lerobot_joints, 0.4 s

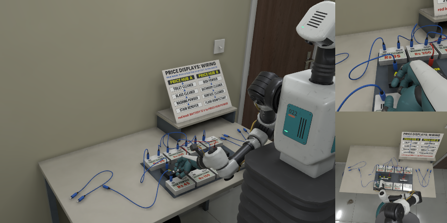R joints -43 19 120 -42 -73 152, 210 -431 63, 62 -24 -74, -36 -93 0, 9, tips 18 30 106, 18 65 107, 6 43 74, -10 40 66, -21 38 59. Torso joints 430. Base. Camera 888 498 899, -51 -75 -42, -83 55 2
{"j1.pos": -43.4, "j2.pos": 19.0, "j3.pos": 119.9, "j4.pos": -41.9, "j5.pos": -72.8, "j6.pos": 152.3, "grip.pos": 10, "thumb_x.pos": 18.0, "thumb_y.pos": 29.8, "thumb_z.pos": 106.1, "index_x.pos": 17.6, "index_y.pos": 64.6, "index_z.pos": 107.4, "middle_x.pos": 6.4, "middle_y.pos": 43.4, "middle_z.pos": 74.0, "ring_x.pos": -10.0, "ring_y.pos": 40.1, "ring_z.pos": 65.9, "little_x.pos": -21.0, "little_y.pos": 38.5, "little_z.pos": 59.3, "t1.pos": 430.2, "forward.pos": 0.0, "left.pos": 0.0, "turn_left.pos": 0.0}

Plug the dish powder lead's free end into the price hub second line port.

{"j1.pos": -43.6, "j2.pos": 19.1, "j3.pos": 120.2, "j4.pos": -41.9, "j5.pos": -73.0, "j6.pos": 152.3, "grip.pos": 10, "thumb_x.pos": 18.1, "thumb_y.pos": 29.3, "thumb_z.pos": 106.3, "index_x.pos": 17.9, "index_y.pos": 63.7, "index_z.pos": 107.3, "middle_x.pos": 6.3, "middle_y.pos": 43.5, "middle_z.pos": 74.4, "ring_x.pos": -10.0, "ring_y.pos": 40.2, "ring_z.pos": 65.2, "little_x.pos": -20.6, "little_y.pos": 38.5, "little_z.pos": 59.6, "t1.pos": 430.2, "forward.pos": 0.0, "left.pos": 0.0, "turn_left.pos": 0.0}
